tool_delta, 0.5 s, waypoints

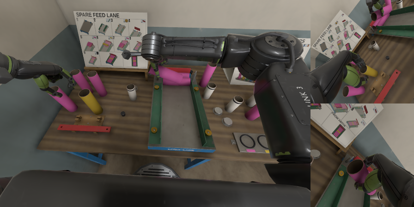R 18 377 467, 18 98 8, 7 -10 99, 47, tips 15 15 124, 24 77 125, 6 78 125, -10 43 56, -22 41 51. L -334 318 284, 0 100 -1, -47 -1 -88, 30, tips 15 -24 124, 23 -69 125, 6 -69 125, -10 -40 66, -21 -39 60. Base. Head 3 55. Camera 607, 0 82 57, 100 0 0

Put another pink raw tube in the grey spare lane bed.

R440511586493459501486t501517497i499492499m500490498r500500500l501499501 L501499500499500499499t500500500m500500500r500500500l501500499 B501500500
